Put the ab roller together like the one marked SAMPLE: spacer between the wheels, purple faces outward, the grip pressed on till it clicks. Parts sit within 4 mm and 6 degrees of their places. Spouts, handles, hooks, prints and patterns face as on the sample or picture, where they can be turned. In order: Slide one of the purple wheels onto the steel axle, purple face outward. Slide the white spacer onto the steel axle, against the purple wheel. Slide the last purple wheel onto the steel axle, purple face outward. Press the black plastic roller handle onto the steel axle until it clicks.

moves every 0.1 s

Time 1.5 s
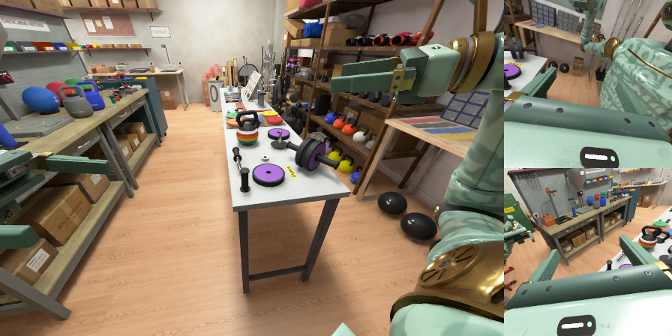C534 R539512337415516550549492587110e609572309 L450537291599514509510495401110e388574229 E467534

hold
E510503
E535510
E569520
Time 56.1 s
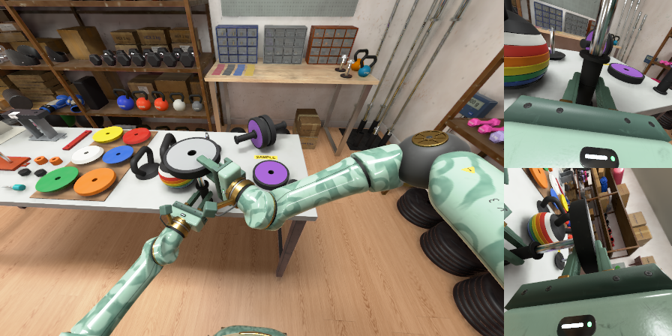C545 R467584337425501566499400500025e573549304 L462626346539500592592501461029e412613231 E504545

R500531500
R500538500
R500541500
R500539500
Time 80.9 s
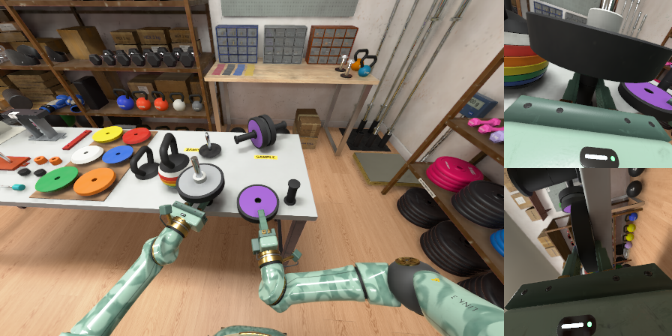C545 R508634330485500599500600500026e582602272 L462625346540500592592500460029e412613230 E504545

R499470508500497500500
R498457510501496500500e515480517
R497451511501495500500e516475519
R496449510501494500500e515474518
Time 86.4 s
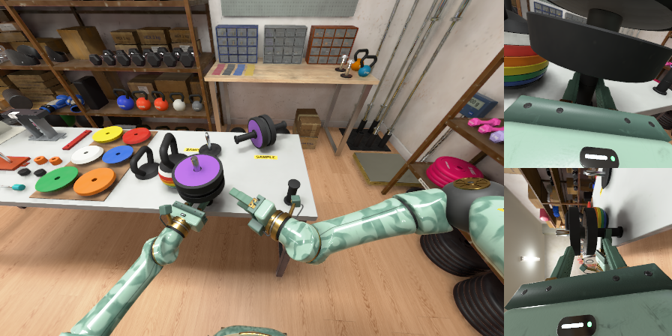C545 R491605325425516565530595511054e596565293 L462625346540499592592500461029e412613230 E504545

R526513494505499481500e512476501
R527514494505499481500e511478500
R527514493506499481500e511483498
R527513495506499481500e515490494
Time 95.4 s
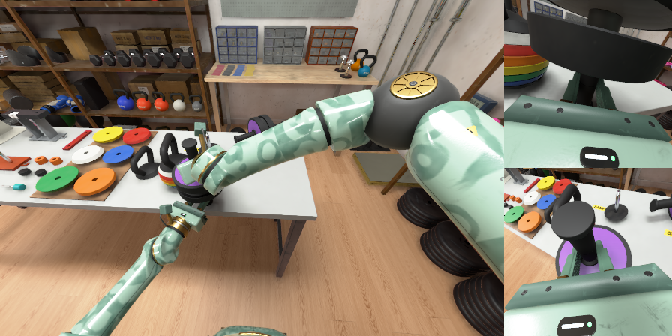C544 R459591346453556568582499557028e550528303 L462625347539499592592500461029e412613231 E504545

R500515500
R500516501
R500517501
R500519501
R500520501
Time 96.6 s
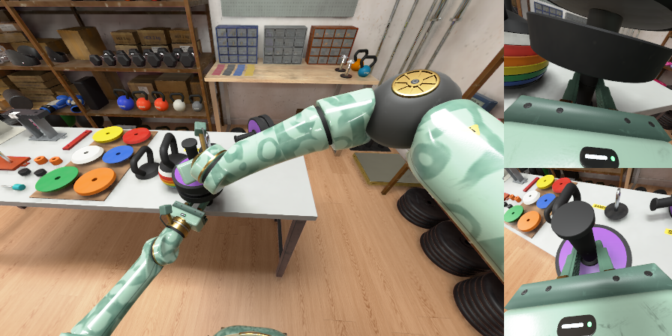C545 R459591345453558567582500557028e550527303 L462625346539500592592500461029e412613230 E504545

R500499501 L499503500500500500500
hold
R500498500
hold
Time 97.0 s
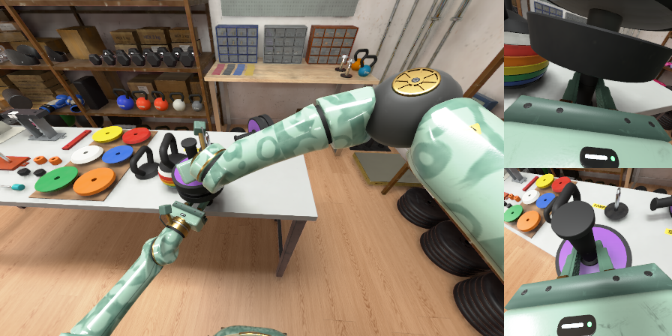C545 R459591345453558567582500557028e550527302 L462625346539499592592500461029e412613230 E504545

hold
R501498499 L500503499
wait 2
R501500499 L500501499
L500499499
R503497499499502502500 L500495499499501503500
R506492500498503504500 L500490498498503505500
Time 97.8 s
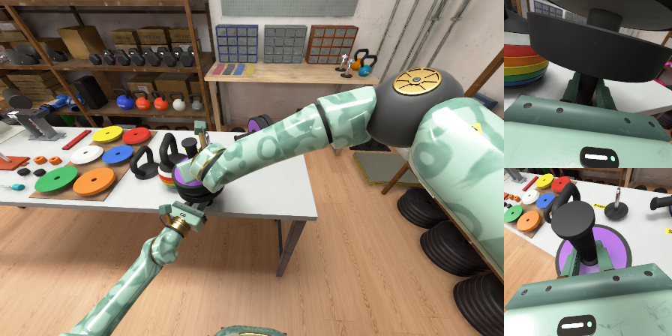C545 R460591345453558567582501557028e550527302 L462625346540501592592501460029e412613230 E504545

R511487501497506508500 L500484498497506509500
R517485502496508511500 L502481498497508512500
R522490505495509513500 L504485501496509514500
R526498508494510514500 L507491504496510515500
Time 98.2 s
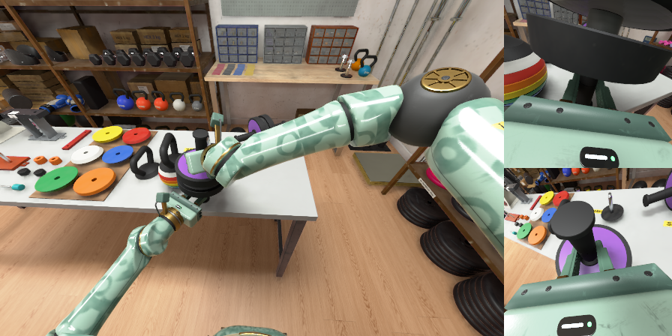C545 R466585347451554569586518548028e560528304 L463619346548514587586513450029e409612231 E504545

R528504510494510514500 L510496506496510515500
R529507510494510514500 L511497506496510514500
R529509509494510515500 L511497506496510514500
R528509509494511515500 L511497507496511515500
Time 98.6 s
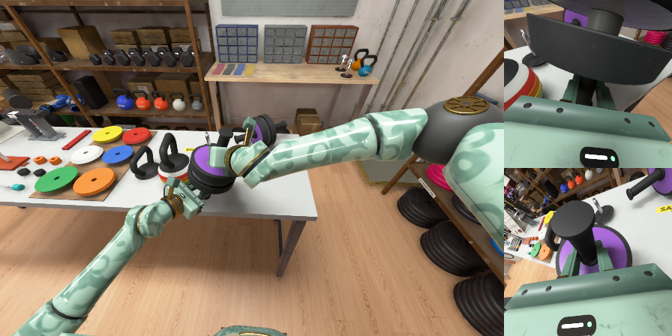C545 R478587351450548572585541533028e574538304 L467619348555533577573527437029e403608243 E504545

R528510509494510515500 L512496508496511514500
R527510508494510514500 L512495508496510514500
R527511507494510515500 L512494508496510514500
R526511507494510515500 L513494509496510514500
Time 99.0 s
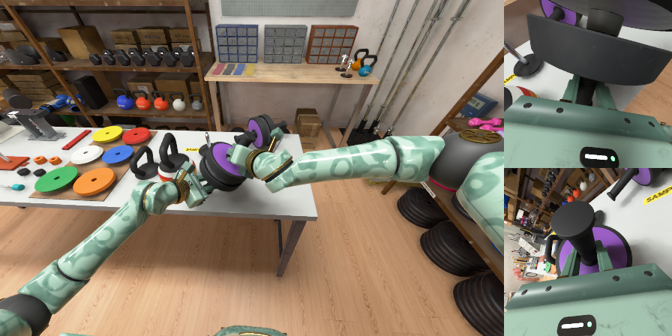C545 R489590355451542576577561517028e586548300 L471618352556551565555536425029e398601259 E504545

R525512507493510515500e521521489 L513494509495510514500
R525512507493510514500e519519489 L514493510495510513500
R524512506494510515500e517521488 L515492510495511513500
R524512506494510515500 L516492510495510513500
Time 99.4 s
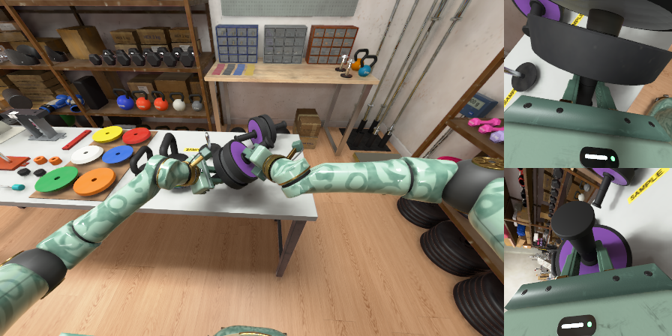C545 R500594358453537580563578500028e595558295 L476617357551569552534540415029e400593276 E504545

R524511506494509514500 L517491511495510513500
R523512506494509515500 L518492511495510513500
R522513505494510515500 L518492512495510513500
R522512505494510515500 L520492512495511513500
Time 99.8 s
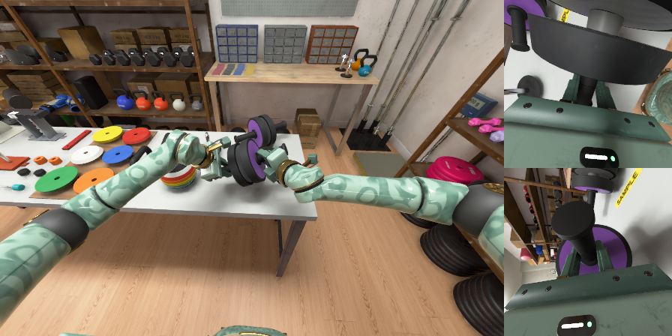C545 R511598361457533584542589486028e601567289 L482615362540582540513538408029e408583291 E504545

R521512505494510515500 L521491512495510513500e528468534
R520512505494509515500 L521492512495510513500
R518513504494509515500 L521493512494510513500
R517516503493509515500 L521497511494510513500
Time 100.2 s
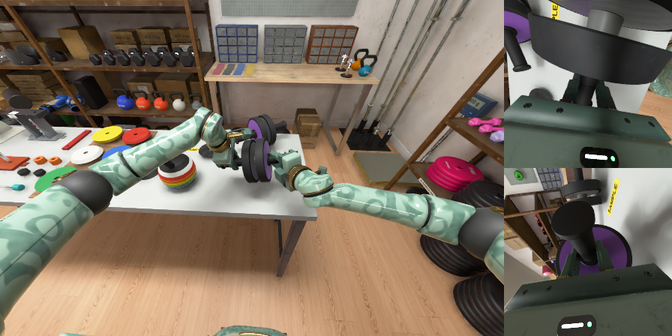C545 R520603364462531587518595474028e605574282 L489613368525593528491531405029e421569304 E504545

R511523501494509515500 L517505509494510514500e540472517
R506530499494509514500 L512512507495510513500
R500532497495508512500 L508517504496508510500
R497530497496505509500 L505518502497506507500
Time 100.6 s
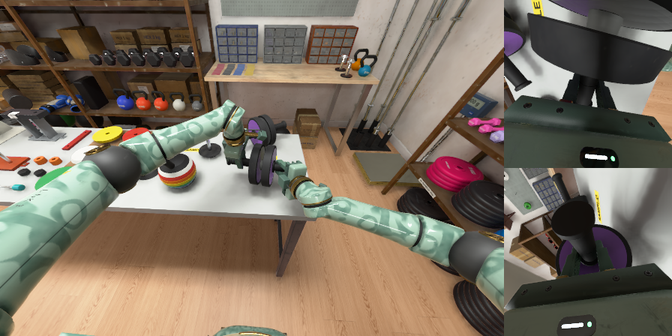C545 R525614364468530590495594466028e603585276 L492617372509598519473520406029e436561310 E504545

R496523498497503505500 L504515500498504504500
R497515498e494505499 L505511498
R497509499e497501502 L504507497
R496505499e497500502 L504504497
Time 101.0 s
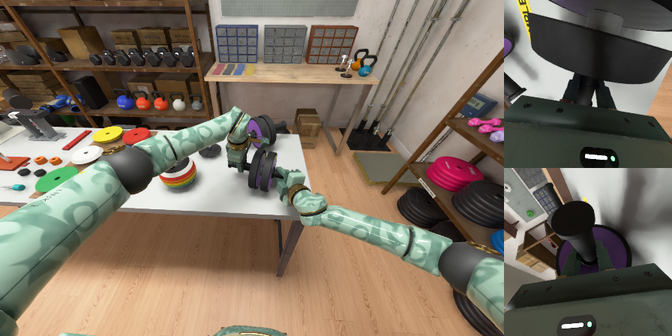C545 R525620363469530590489593465028e601589274 L492622373504598517469517407029e441562310 E504545

Re498501502
R497503499
hold
hold
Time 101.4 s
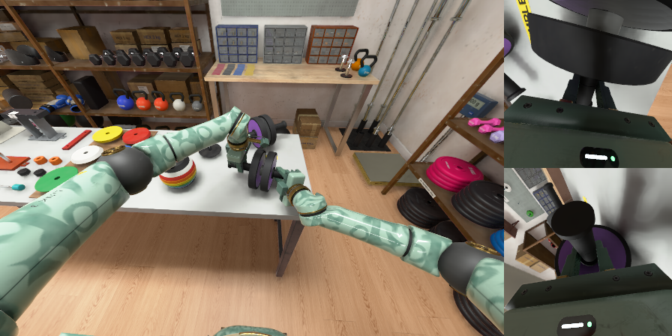C545 R525620363469530590489593465028e601589274 L492622373505598517469518407029e441562310 E504545

R498501500500500500537 L502501499500500499536
R500500499 L500499499500500500500
R502498495 L500494498
R504495489 L499487497
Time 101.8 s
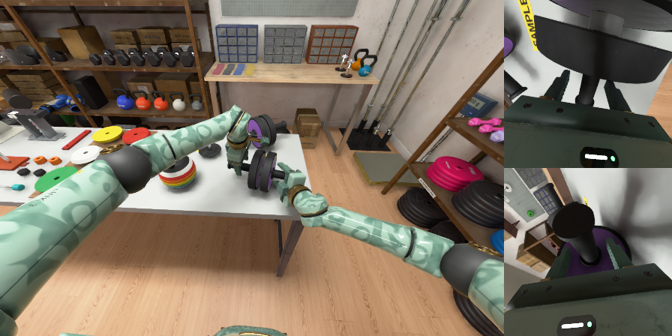C545 R525620362469530590489593465065e601589274 L492621372504598517469518407065e441561310 E504545

R507492479 L499476495
R510489471 L498465493
R511484466e522493484 L499458492
R511482465 L498456493
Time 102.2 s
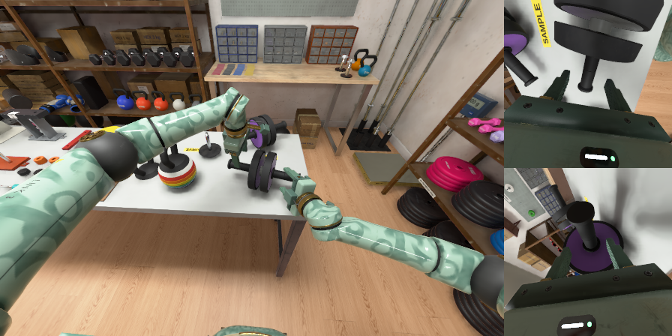C545 R529615350469530590489593465065e609588268 L492606370505598517469518407065e436554311 E504545

R510480467 L498457493
R510481470 L498460494
R507485477 L499469495
R505489485 L500479497
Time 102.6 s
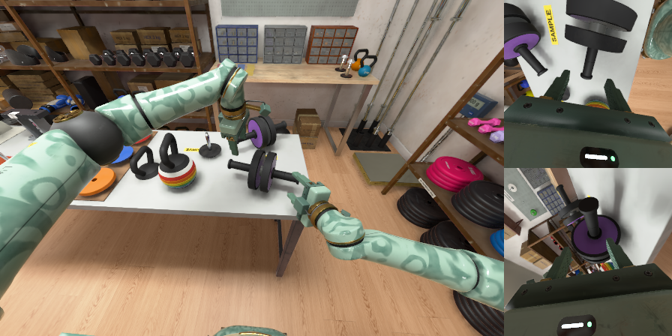C545 R533608339469530590489593465065e616585262 L491591368505598517469518407065e433545312 E504545

R502495493 L500491499
R500498498
hold
L500499499
hold
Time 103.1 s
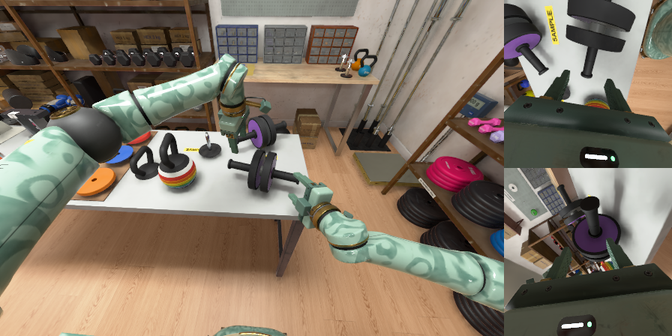C545 R533607338469530590489593465065e617584261 L491590368505598517469518407065e433543312 E504545

hold
hold
hold
hold
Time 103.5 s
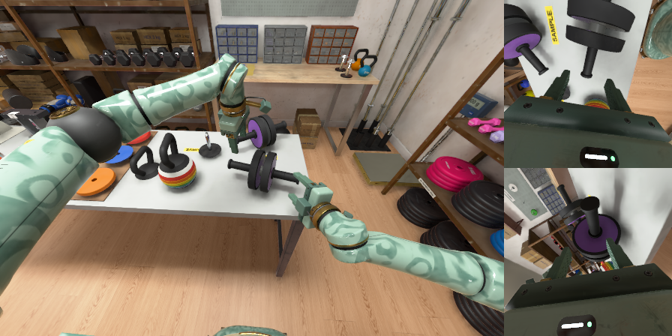C545 R533607338469530590489593465065e617584261 L491590368505598517469518407065e433543312 E504545

hold
hold
hold
hold
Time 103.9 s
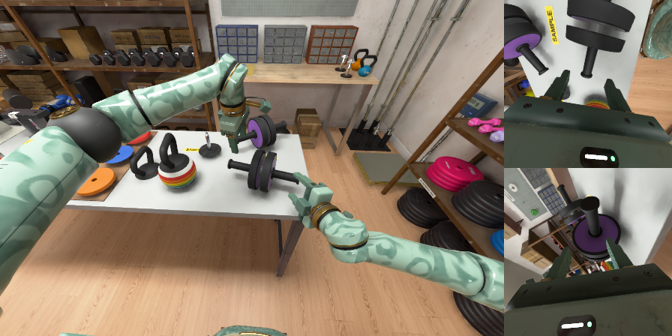C545 R533607338469530590489593465065e617584261 L491590368505598517469518407065e433543312 E504545

done
